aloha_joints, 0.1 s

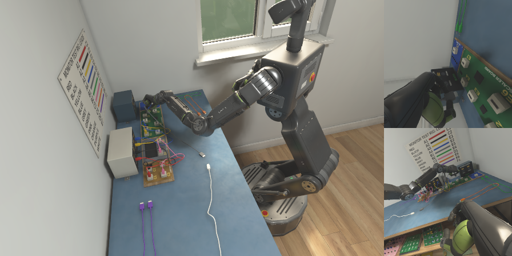R joints 7 36 -29 129 79 -58 29, 276 1 133, -49 72 -50, 82 57 0, 9, tips 18 30 106, 18 64 108, 7 43 74, -10 40 66, -21 39 59. L joints 38 37 -24 75 22 -45 -34, 671 421 96, 44 60 -66, -82 57 -4, 7, tips 18 -31 107, 19 -61 109, 7 -45 62, -10 -43 56, -22 -42 50. Torso joints 426. Base. Camera -367 1011 898, 56 -52 -65, -72 -68 -9
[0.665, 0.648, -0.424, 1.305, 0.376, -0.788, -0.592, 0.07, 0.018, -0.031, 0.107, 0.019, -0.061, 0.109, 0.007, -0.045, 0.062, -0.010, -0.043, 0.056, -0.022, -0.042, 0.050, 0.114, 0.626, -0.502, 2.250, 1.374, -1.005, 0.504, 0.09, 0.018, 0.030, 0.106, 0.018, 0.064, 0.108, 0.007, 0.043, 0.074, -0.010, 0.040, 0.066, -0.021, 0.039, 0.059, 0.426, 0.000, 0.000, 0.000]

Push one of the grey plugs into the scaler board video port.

[0.690, 0.616, -0.461, 1.143, 0.359, -0.661, -0.653, 0.00, 0.020, -0.055, 0.092, 0.023, -0.038, 0.092, 0.007, -0.044, 0.062, -0.010, -0.043, 0.056, -0.021, -0.041, 0.051, 0.113, 0.627, -0.502, 2.251, 1.374, -1.005, 0.505, 0.10, 0.017, 0.029, 0.106, 0.017, 0.064, 0.108, 0.007, 0.043, 0.074, -0.010, 0.040, 0.066, -0.021, 0.039, 0.059, 0.426, 0.000, 0.000, 0.000]
